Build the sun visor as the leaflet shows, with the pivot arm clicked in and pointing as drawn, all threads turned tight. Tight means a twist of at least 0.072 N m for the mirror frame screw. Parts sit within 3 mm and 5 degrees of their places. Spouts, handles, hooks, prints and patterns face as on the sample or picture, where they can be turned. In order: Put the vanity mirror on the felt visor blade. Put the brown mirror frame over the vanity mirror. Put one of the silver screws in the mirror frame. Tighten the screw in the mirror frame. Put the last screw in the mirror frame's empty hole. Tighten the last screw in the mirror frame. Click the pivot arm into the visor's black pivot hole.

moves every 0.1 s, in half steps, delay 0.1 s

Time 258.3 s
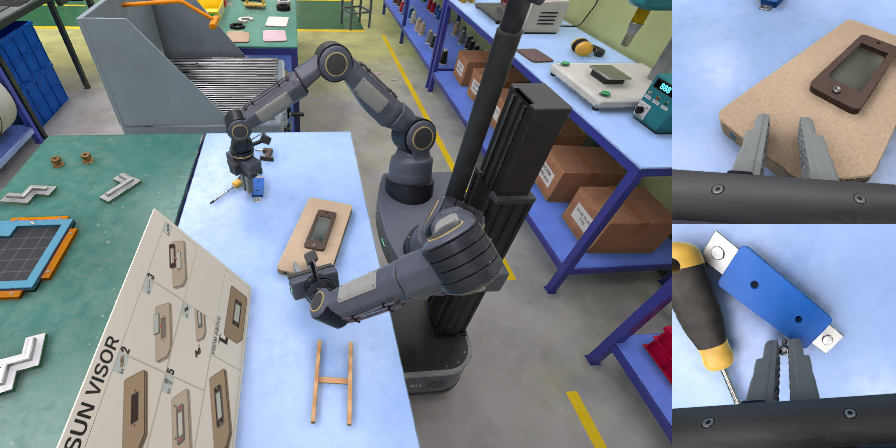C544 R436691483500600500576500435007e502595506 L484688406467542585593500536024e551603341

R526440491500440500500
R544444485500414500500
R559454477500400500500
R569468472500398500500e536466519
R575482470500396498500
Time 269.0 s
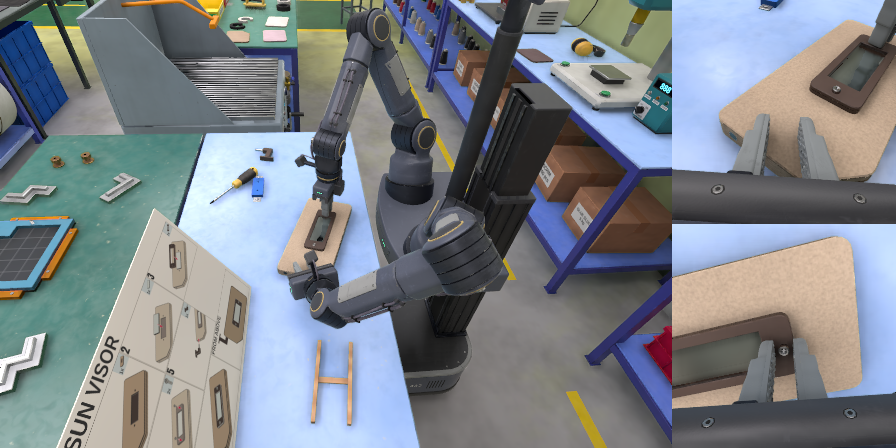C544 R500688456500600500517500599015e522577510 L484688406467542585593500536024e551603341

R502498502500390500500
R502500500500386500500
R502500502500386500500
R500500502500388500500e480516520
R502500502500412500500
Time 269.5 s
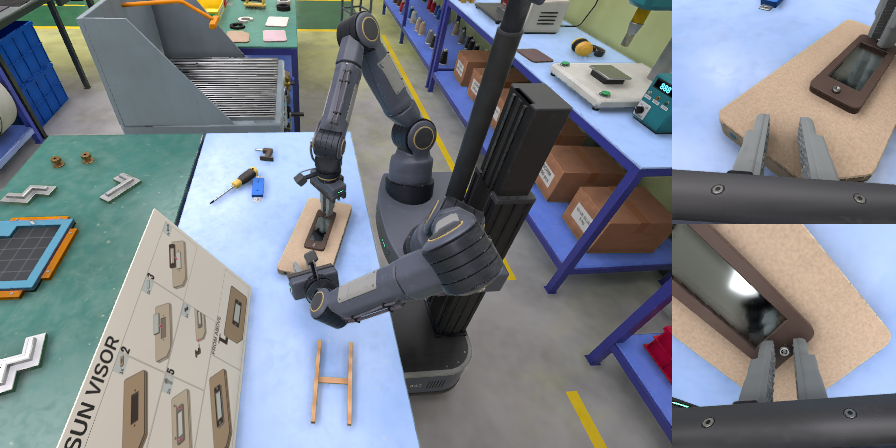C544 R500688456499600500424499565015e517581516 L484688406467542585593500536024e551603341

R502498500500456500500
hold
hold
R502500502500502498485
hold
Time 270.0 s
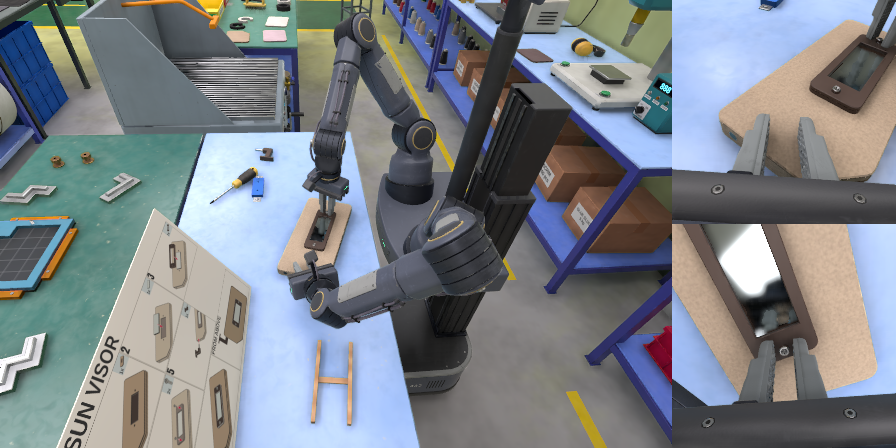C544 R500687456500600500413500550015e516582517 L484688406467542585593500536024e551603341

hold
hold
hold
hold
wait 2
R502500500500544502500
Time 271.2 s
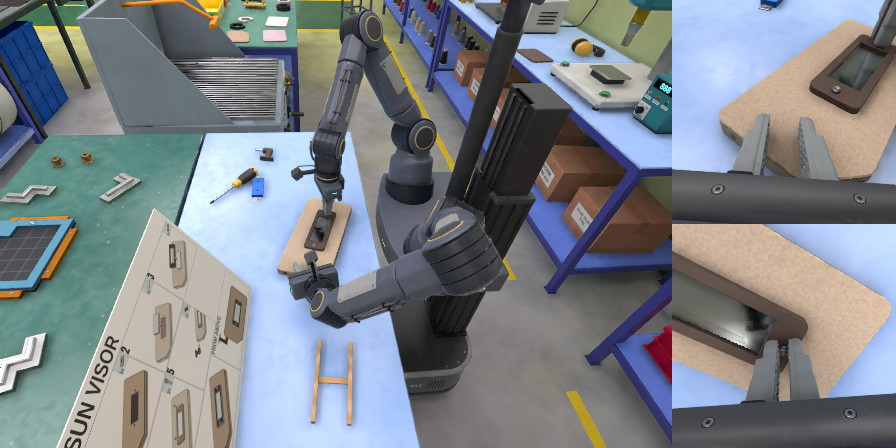C544 R500688456500600500485500599008e521578512 L484688406467542585593500536024e551603341

R502500502500606500500
R502500502500606500500
R502500502500606500500e525486473
R502500502500608500500
R502500502500608500500
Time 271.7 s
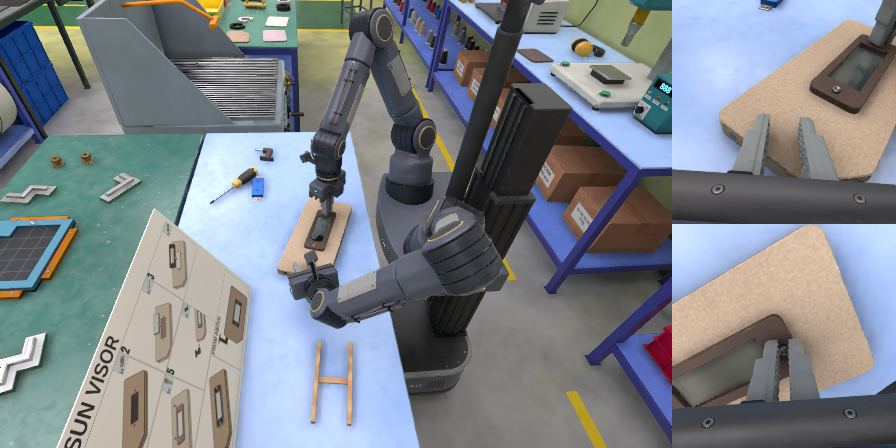C544 R500688456500600500574500567008e527575506 L484688406467542585593500536024e551603341

R502500502500608500500
R502500502500606500500
R502500502500608500500
R502500502500606500500
R502500502500608500500
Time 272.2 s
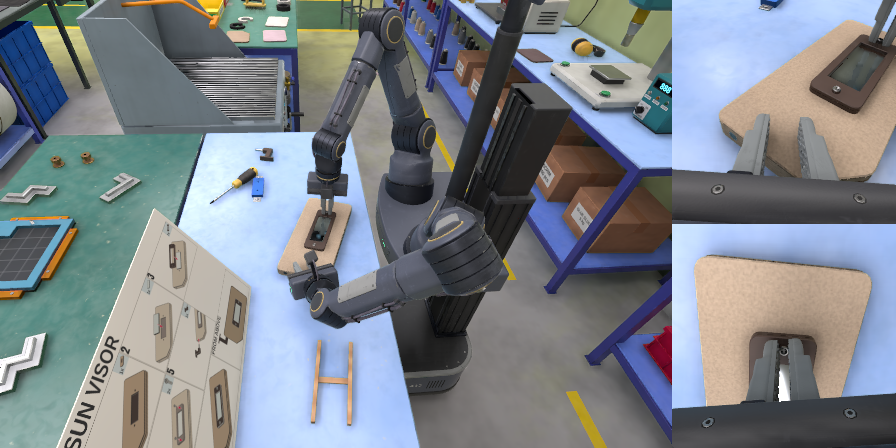C544 R500688456500600500597500476008e532573500 L484688406467542585593500536024e551603341

R502500502500608500500
R502500502500608500500
R502498502500608500500e527496467
R502498502500606500500
R502498502500606500500
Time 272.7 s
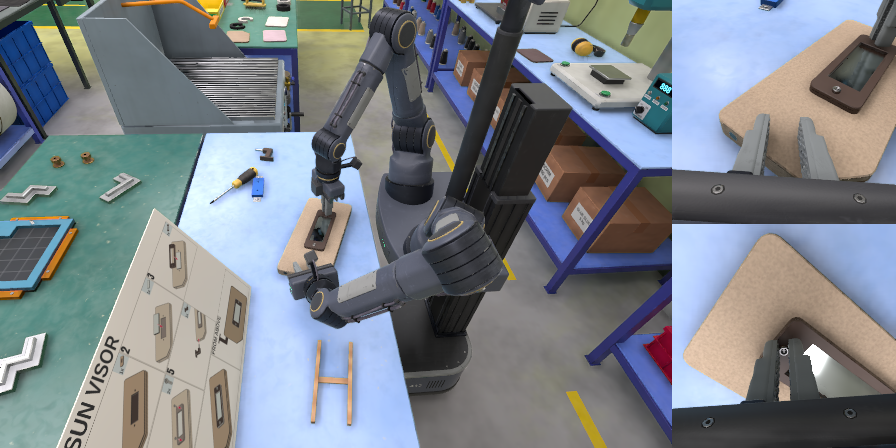C544 R500688456500600500532500405008e539571492 L484688406467542585593500536024e551603341

R502498502500604500500
R502498502500606500500
R502498502500608500500
R502498502500606500500
R500498502500606500500
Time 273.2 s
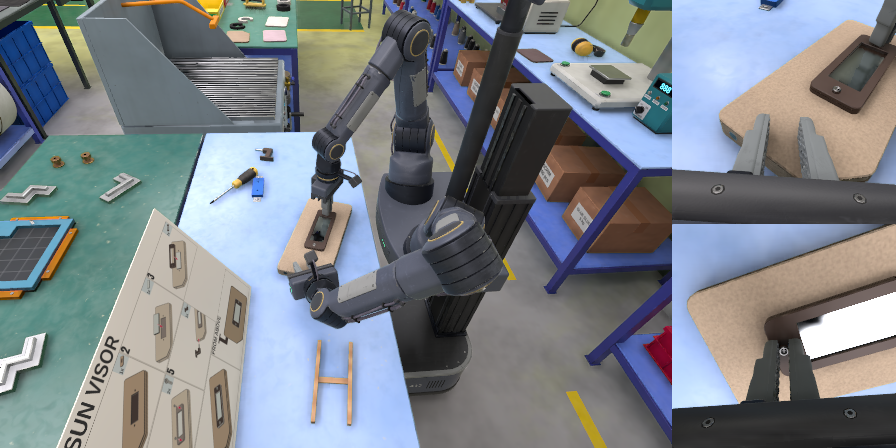C544 R500688456500600500439500421008e545571483 L484688406467542585593500536024e551603341

R500498502500606500500e531508455
R500498502500606500500
R502498502500606500500
R502498502500608500500
R502498502502606500500
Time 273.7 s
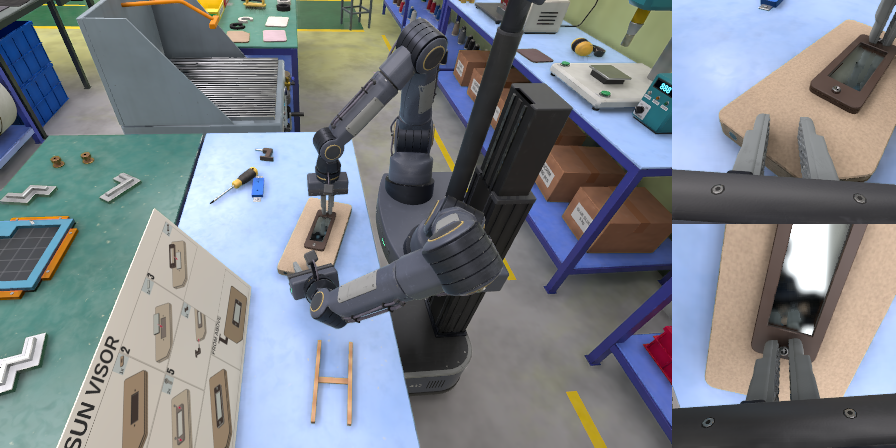C544 R500688456500600499400500507008e553574472 L484688406467542585593500536024e551603341

R502498502502606500500
R502498502500606502500
R500498502500606502500
R500498502500606500500
R500498502500598500500e535546435
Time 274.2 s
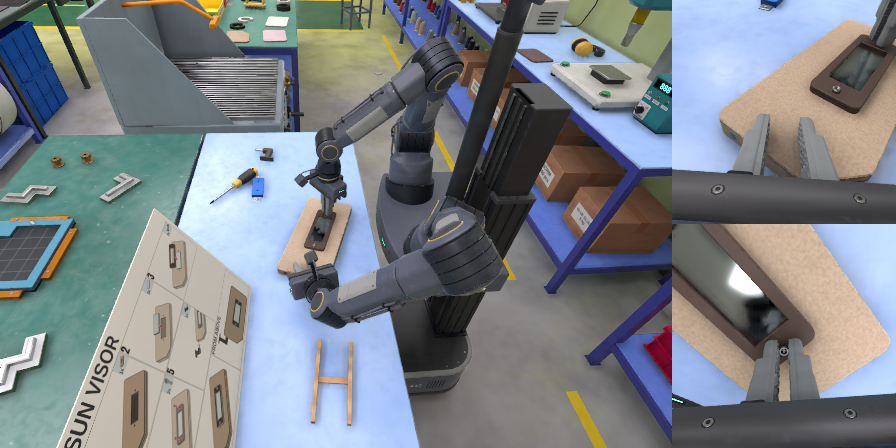C544 R500688456500600500451500587008e561580459 L484688406467542585593500536024e551603341

R502498500500564500500
R502498500
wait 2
R500498502500500500510
R500498502500500500507
hold
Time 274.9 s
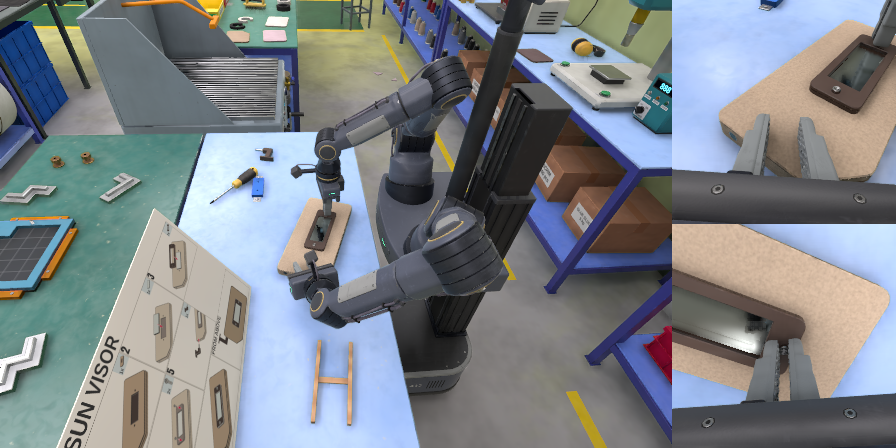C544 R500688456500600500478500597008e564585453 L484688406467542585593500536024e551603341

hold
R502500502500492500500
R504500502500454500500
R504500502500412500500
R502498502500392502500
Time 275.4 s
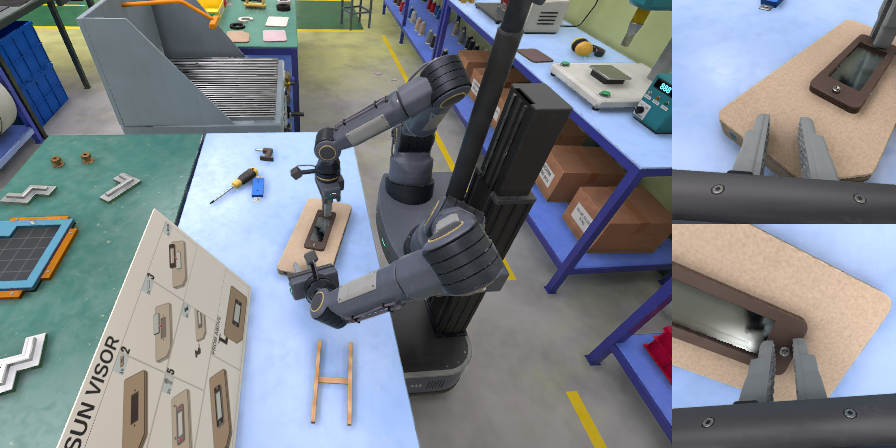C544 R500688455500600500456500590015e562582457 L484688406467542585593500536024e551603341

R500498502500388502500
R502498502500388500500
R500500502500388500500
R500500502500390500500
R502498502500390500500e473484541
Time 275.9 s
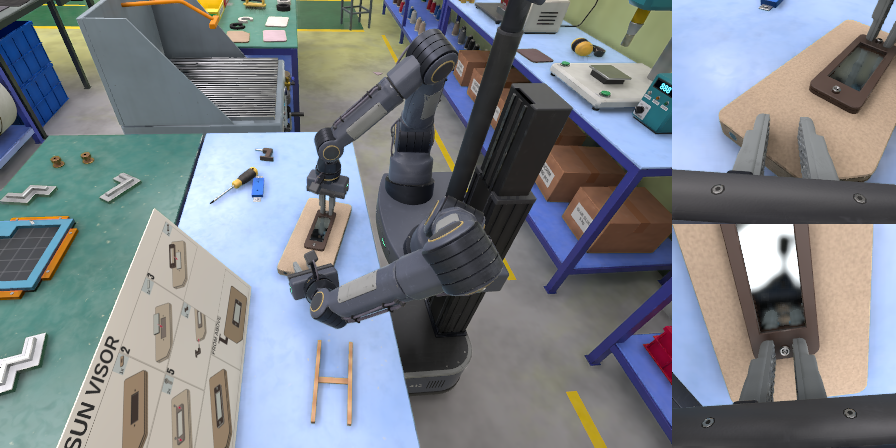C544 R500688456500600500400500508015e554575470 L484688406467542585593500536024e551603341

R502498502500390500500
R502500502500388500500
R502500502500390500500
R502498502500388500500
R502498502500388500500
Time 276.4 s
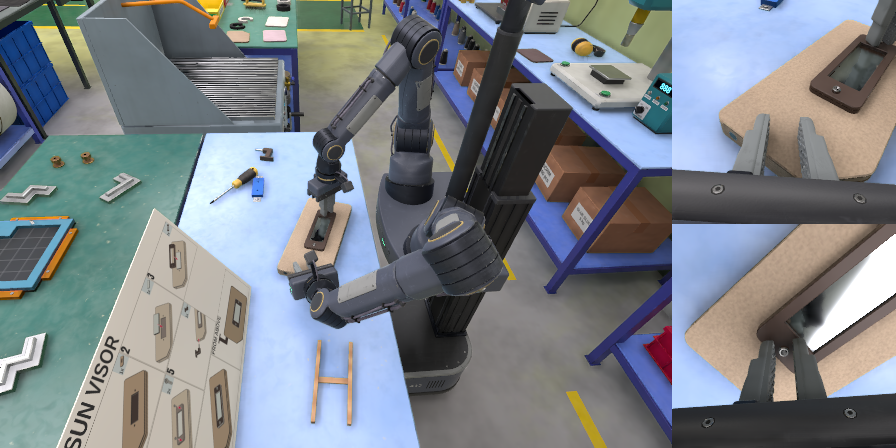C544 R500688455500600500441500420015e546572482 L484688406467542585593500536024e551603341

R502498502500386500500
R502500502500386500500
R502498502500388500500
R502498502500388500500
R500498502500388500500
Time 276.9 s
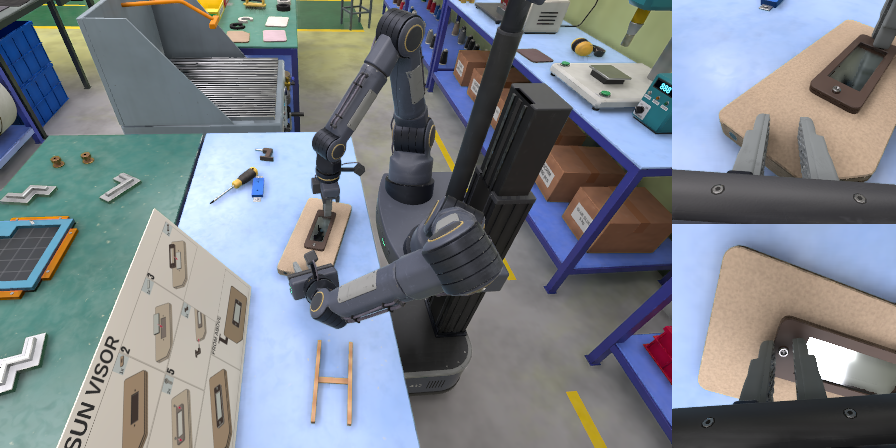C544 R500688456500600500539500408015e539571492 L484688406467542585593500536024e551603341

R500500502500388500500e475504525
R502500502500390500500
R502500502500386500500
R502500502500386500500
R502498502500390500500
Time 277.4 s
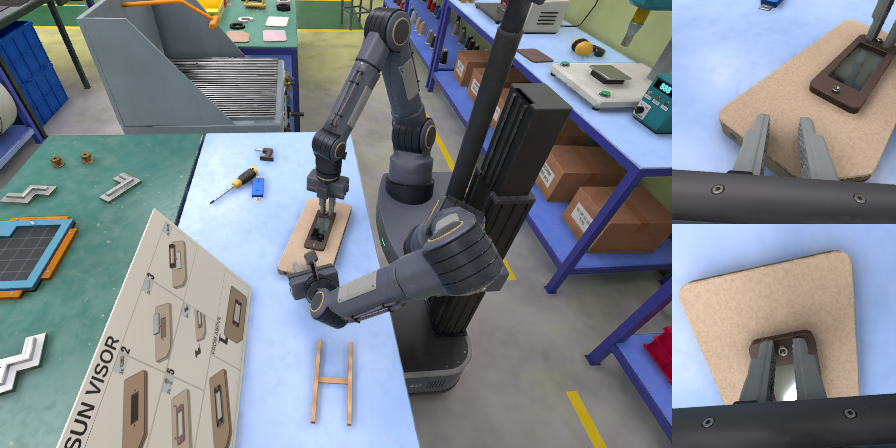C544 R500688456500600500599500486015e532573500 L484688406467542585593500536024e551603341

R502498502500388500500
R502500502500388500500
R502500500500388500500
R502500500500390500500e482510518
R500498502500390500500
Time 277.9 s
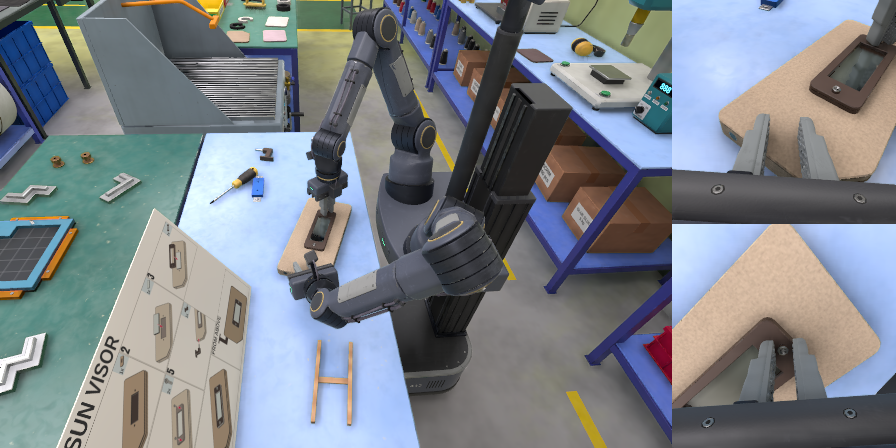C544 R500688455500600500562500578015e526575506 L484688406467542585593500536024e551603341

R502498502500390500500
R502500502500388500500
R502500502500390500500
R502500502500390500500
R500500502500386500500
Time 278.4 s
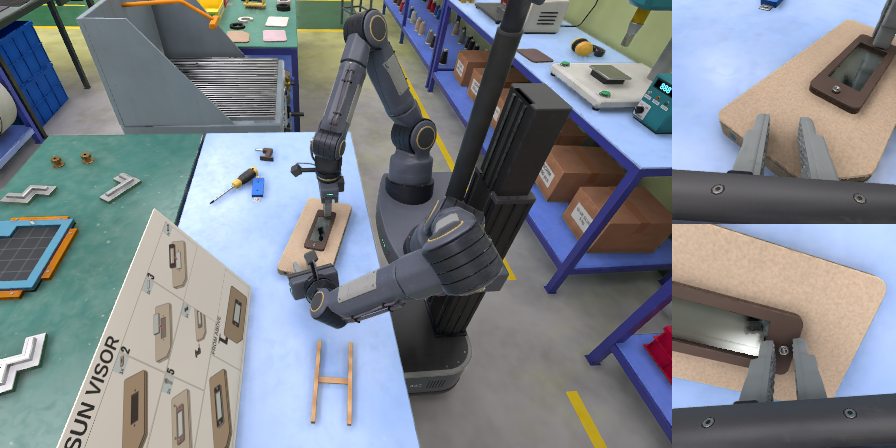C544 R500688456500600500466500594015e520579512 L484688406467542585593500536024e551603341

R502500502500396500500
R502498500498434500500
hold
hold
R500500502500500500485
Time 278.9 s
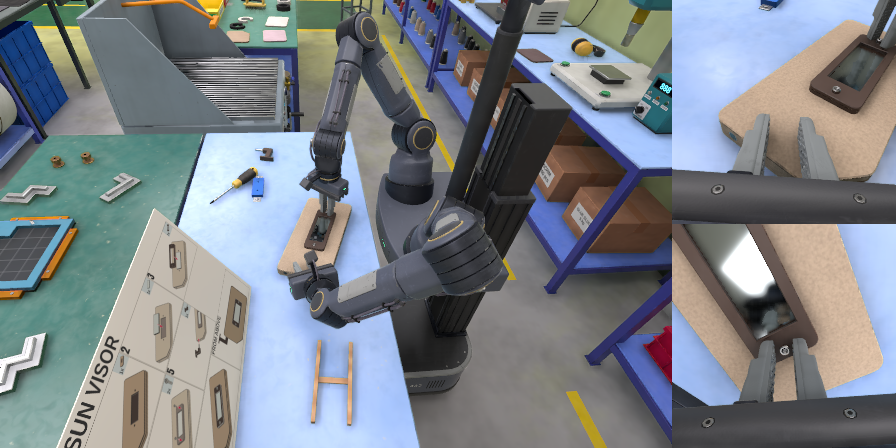C544 R500688456500600500419500558015e517581515 L484688406467542585593500536024e551603341

hold
hold
hold
hold
hold
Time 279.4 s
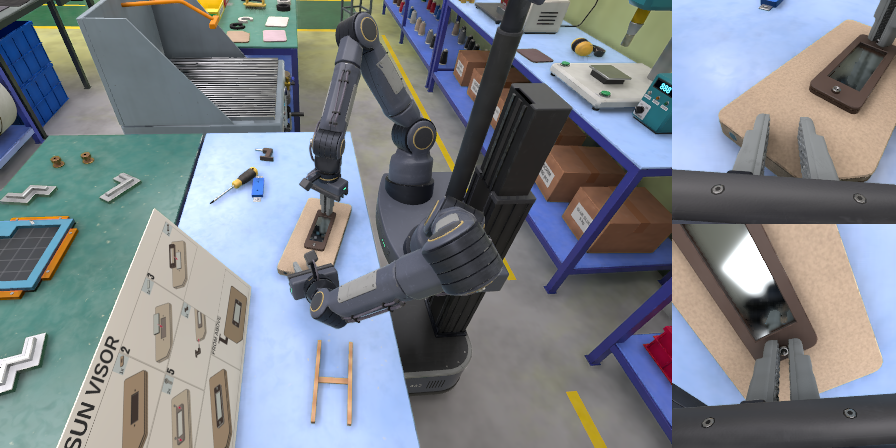C544 R500688456500600500418500558007e517581515 L484688406467542585593500536024e551603341

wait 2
R502498500500544500500
R502498500500588500500e520482478
R502498500500606500500
R502498502500608500500
R502498502500608500500
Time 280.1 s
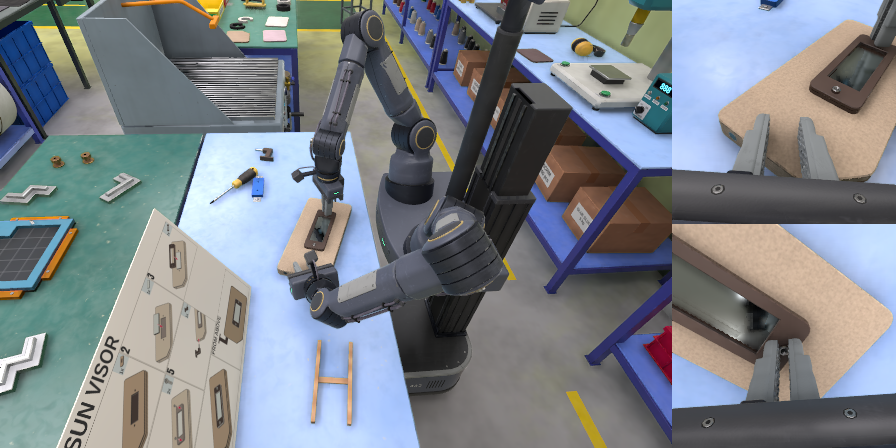C544 R500688456500600500475500597008e521578511 L484688406467542585593500536024e551603341

R502498502500606500500
R502498502500606500500
R502498502500608500500
R502498502500608500500
R502498502500606500500
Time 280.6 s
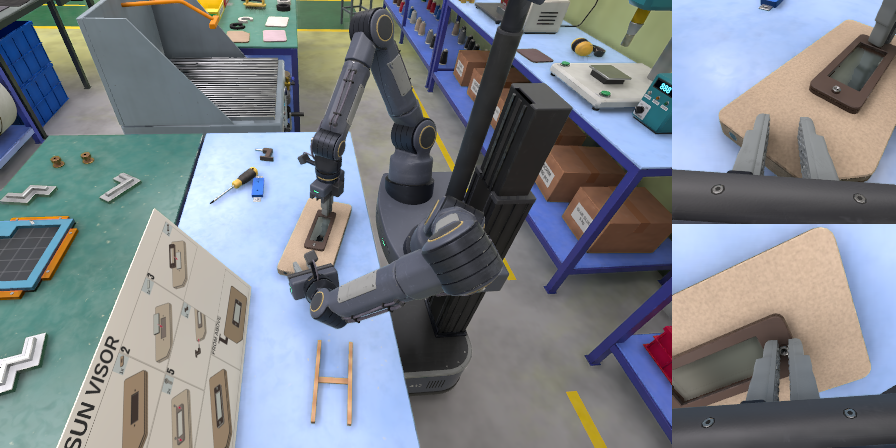C544 R500688456500600500567500574008e526575506 L484688406467542585593500536024e551603341

R502498502500606500500e527490471
R502498502500606500500
R502498502500608500500
R502498502500608500500
R502498502500608500500
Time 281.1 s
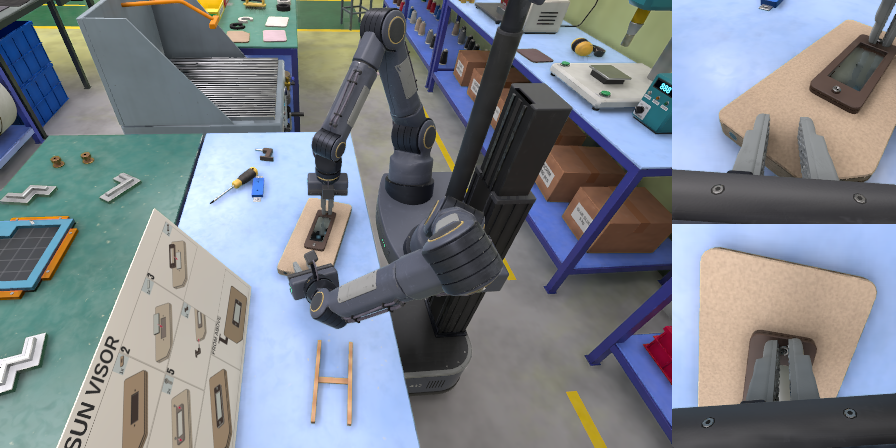C544 R500688455500600500599500485008e533572499 L484688406467542585593500536024e551603341

R502498502500608500500
R502498502500606500500
R502498502500608500500
R502498502500608500500
R502498502500606500500
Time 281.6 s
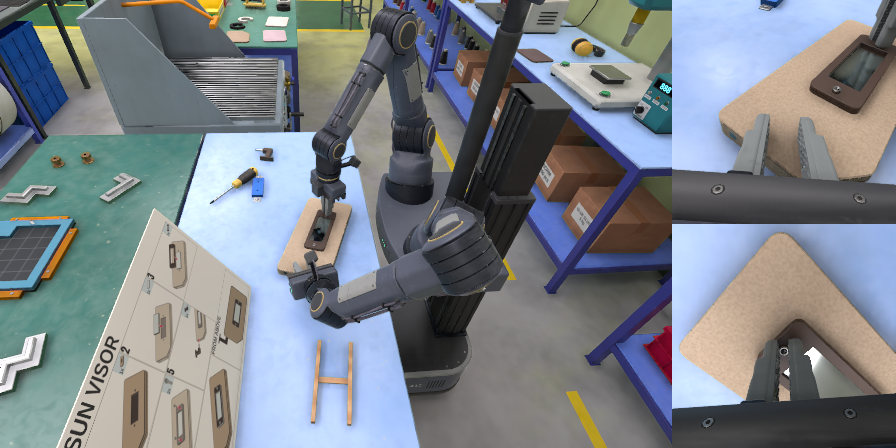C544 R500688455499600500542500409008e539571491 L484688406467542585593500536024e551603341

R502498502500608500500e529500463
R502498502500606500500
R502498502500608500500
R500498502500606500500
R500498502500606500500
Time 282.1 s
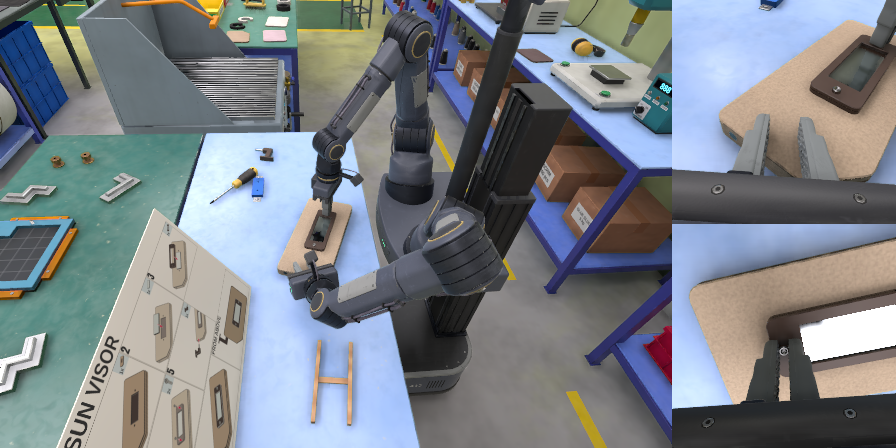C544 R500688456500600500448500415008e546572482 L484688406467542585593500536024e551603341

R500498502500608500500
R502498502500606500500e533512455
R502498502500608500500
R502498502500608500500
R502498502500606500500
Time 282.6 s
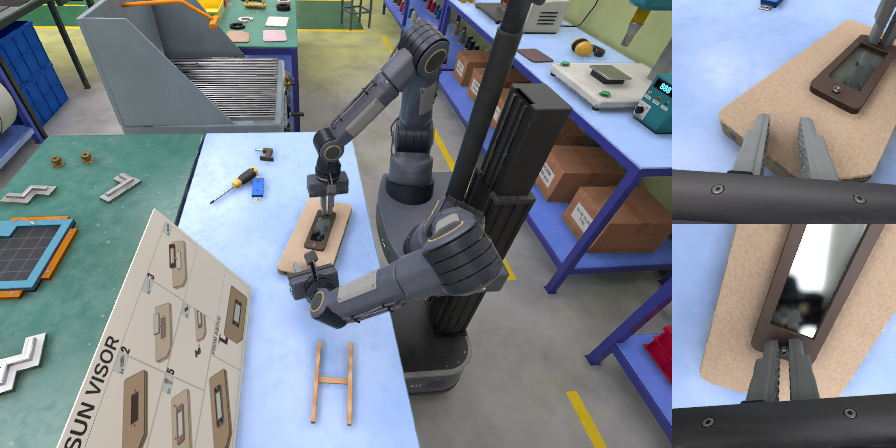C544 R500688456500600500400500498008e554575470 L484688406467542585593500536024e551603341

R500498502500606500500
R500498502502606500500
R500496502502608500500
R502498502500608502500
R502498502500606502500
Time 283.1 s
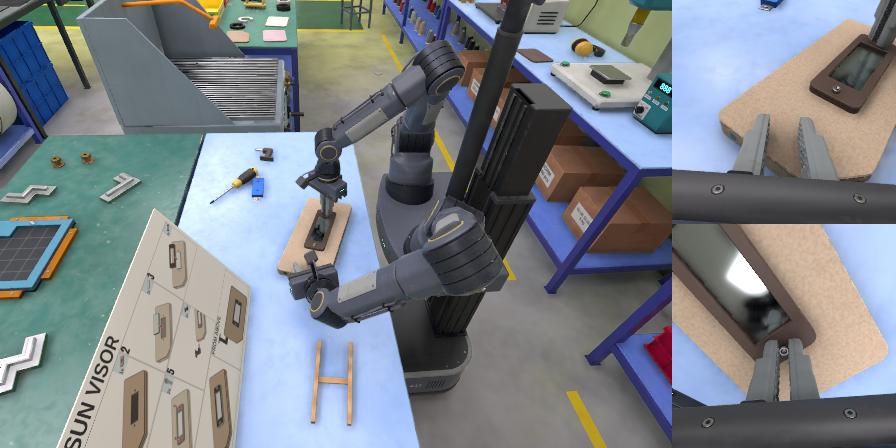C544 R500688456500600500443500582008e562581458 L484688406467542585593500536024e551603341

R502498502500598500500e535550437
R502498502500562500500
hold
hold
R500498502500500500500
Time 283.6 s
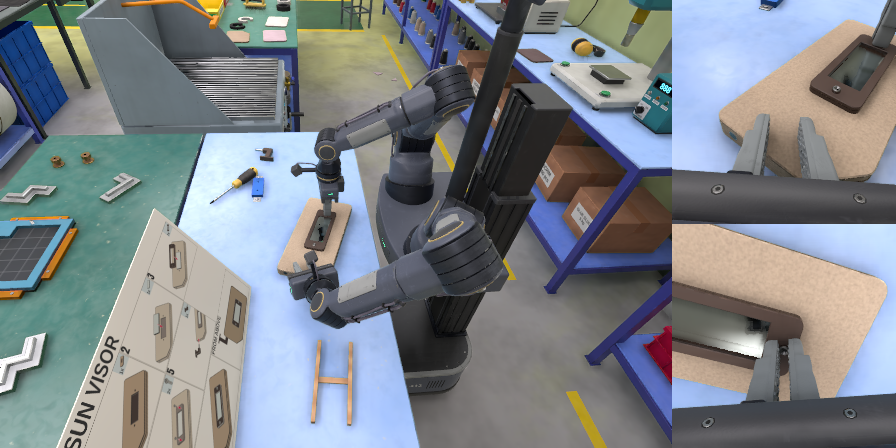C544 R500688456500600499487501599008e566588450 L484688406467542585593500536024e551603341

hold
R500496502502500500510
R502496502502500500507
R502498502
hold
hold
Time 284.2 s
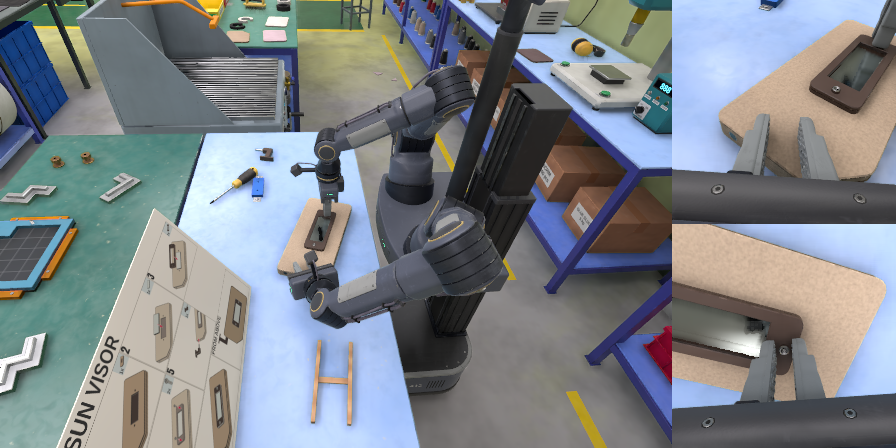C544 R500688456500600500487500599015e566588449 L484688406467542585593500536024e551603341

hold
R502500502500492500500
R502500502500456500500e494488514
R502498502498416500500
R500498502498396500500
R500498502500394500500
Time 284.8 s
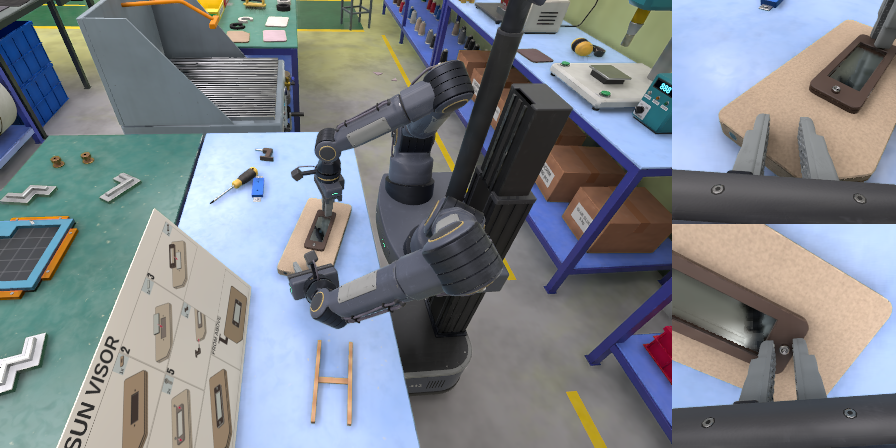C544 R500688456500600500448500586015e563583455 L484688406467542585593500536024e551603341

R500500502500392500500
R502500502500392500500
R502498502500394500500
R502498500500392500500e475478541
R502498500498394500500
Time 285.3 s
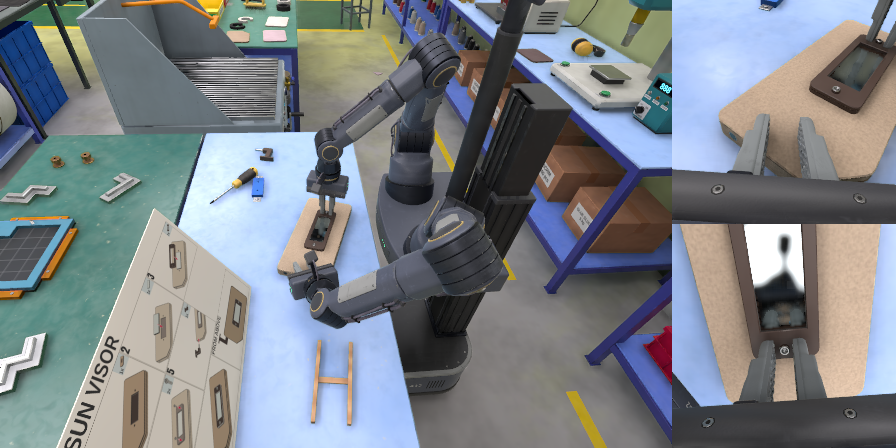C544 R500688456500600500400500504015e556576468 L484688406467542585593500536024e551603341

R502500502498394500500
R502500504500394500500
R500498502500394500500
R500498502500392500500
R502498502500392500500
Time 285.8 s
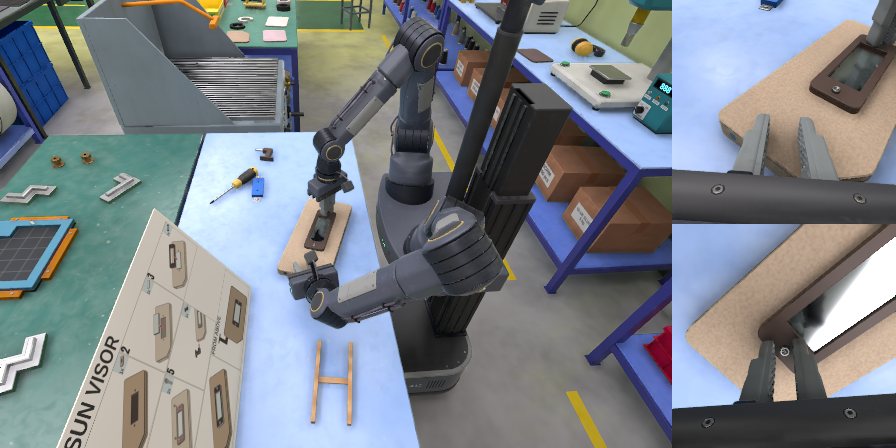C544 R500688456500600500442500419015e548572480 L484688406467542585593500536024e551603341

R502500502500394500500
R502500502500392500500
R502498502500392500500e475498531
R502498502500394500500
R502500502500394500500
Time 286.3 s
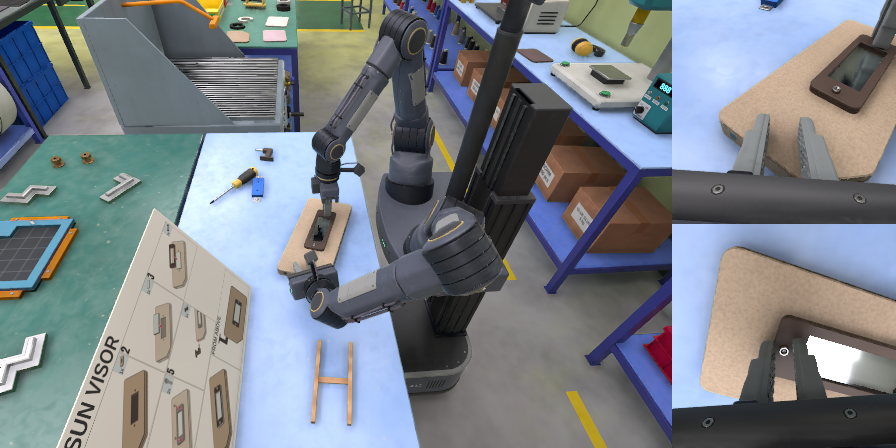C544 R500688456500600500535500406015e541571489 L484688406467542585593500536024e551603341

R502500502500394500500
R502498502500394500500
R502498502500394500500
R502500502500394500500
R502500502500394500500e480506522
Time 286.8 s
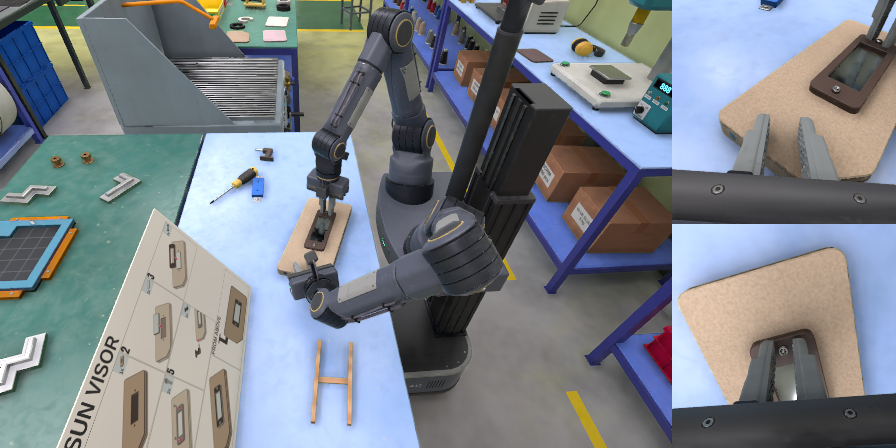C544 R500688456500600500598500478015e534572498 L484688406467542585593500536024e551603341

R500500502500394500500
R500498500500394500500
R502498500500394500500
R502498502500394500500
R502500502500392500500
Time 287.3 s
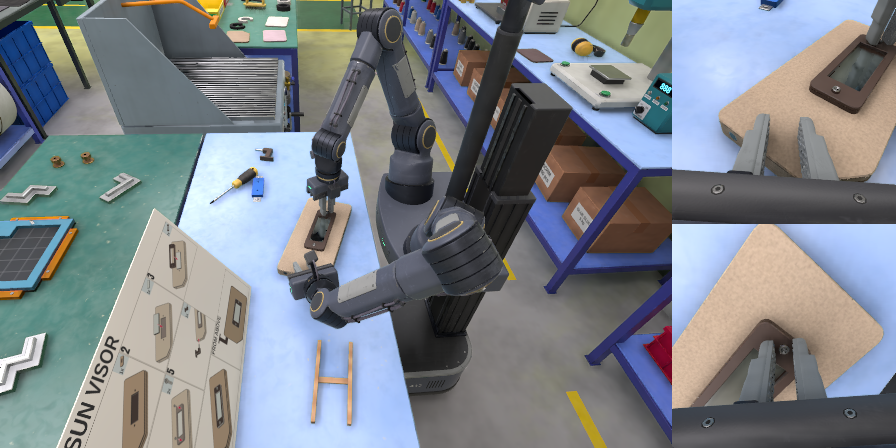C544 R500688455500600500572500569015e528574504 L484688406467542585593500536024e551603341

R502500502500394500500
R502500502500392500500e482510520
R502500502500392500500
R502500502500394500500
R500500502500394500500
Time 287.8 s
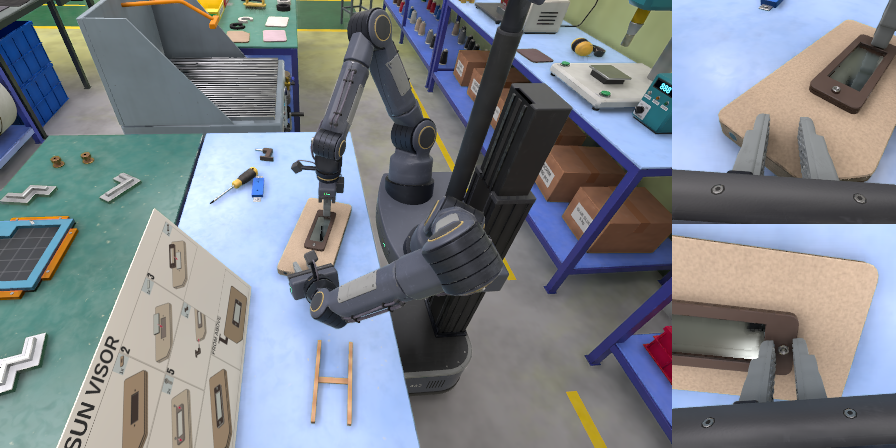C544 R500688456500600500483500598015e522577510 L484688406467542585593500536024e551603341

R500498502500392500500
R502498500500402500500
R502498500500436500500
R502500500500476500500
hold
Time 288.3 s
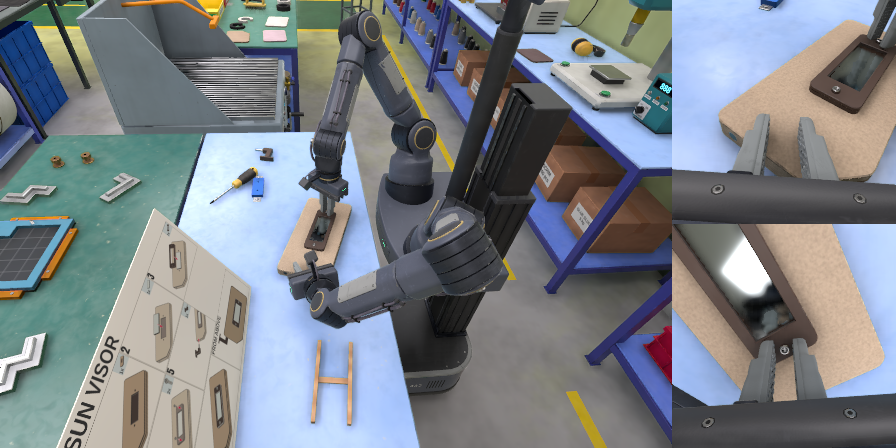C544 R500688456500600500419500558015e518580514 L484688406467542585593500536024e551603341

hold
R502498502500502500485
hold
hold
hold
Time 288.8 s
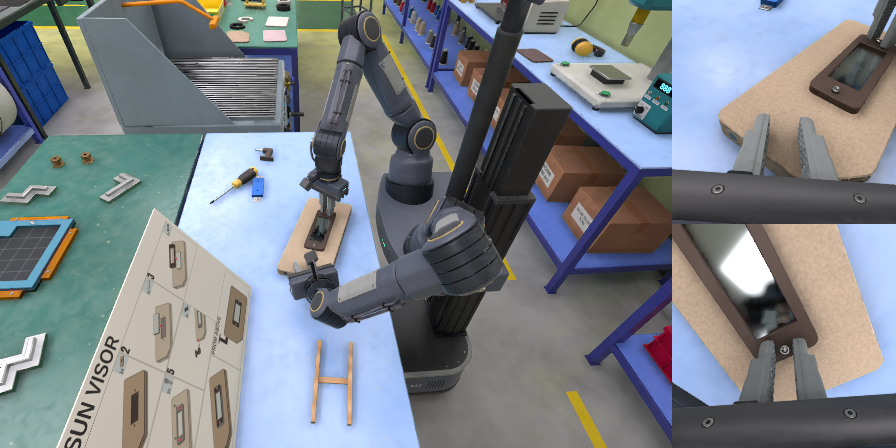C544 R500688456500600500419499558009e518580514 L484688406467542585593500536024e551603341

hold
hold
R500500502498506500500
R500500502498544500500
R500500502500584500500
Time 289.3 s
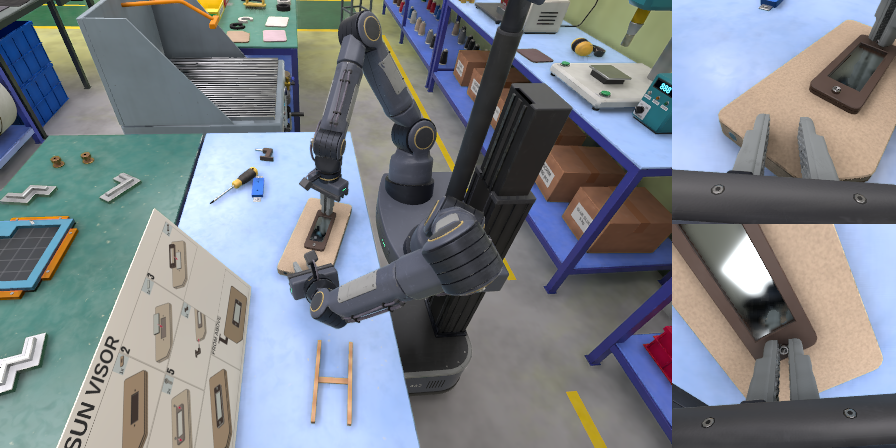C544 R500688456500600500426500568007e519579513 L484688406467542585593500536024e551603341

R500500502500606500500e523484472
R500500502500610500500
R500500502500610500500
R500500502500610500500
R500500502500608500500
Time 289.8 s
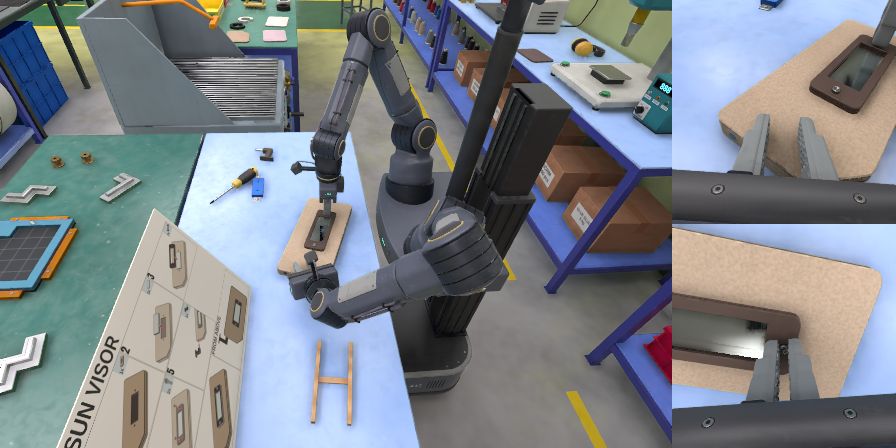C544 R500688455500600500516500599007e525576508 L484688406467542585593500536024e551603341

R500500502500610500500
R500500502502608500500
R500500502502608500500
R502500502502608502500e529490469
R502500502500608502500
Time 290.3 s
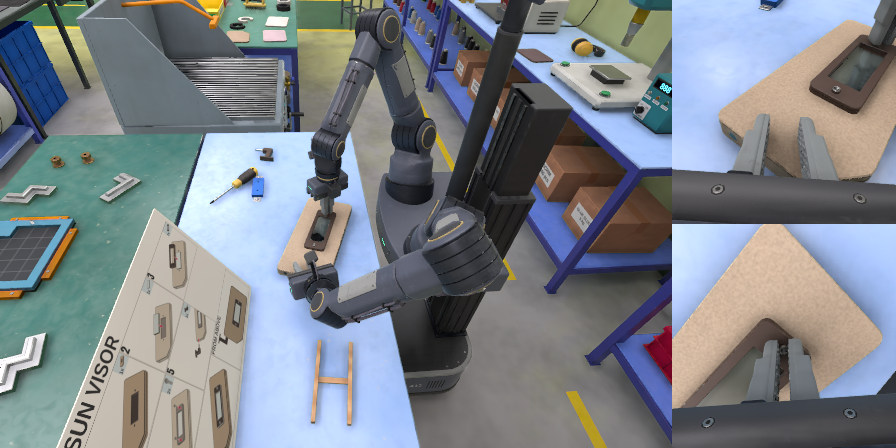C544 R500688455500600500591500541007e530573501 L484688406467542585593500536024e551603341

R502500502500612500500
R502500502500608500500
R502500502500608500500
R502500502500610500500e527494467
R502500502500610500500
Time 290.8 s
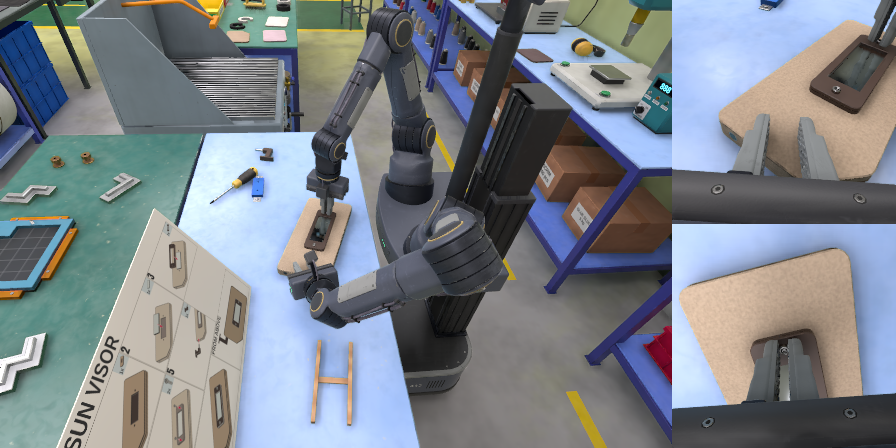C544 R500688456500600500583500445007e537571494 L484688406467542585593500536024e551603341

R502500502500610500500
R502500502500610500500
R502500502500608500500
R500498502500610500500
R500498502500610500500
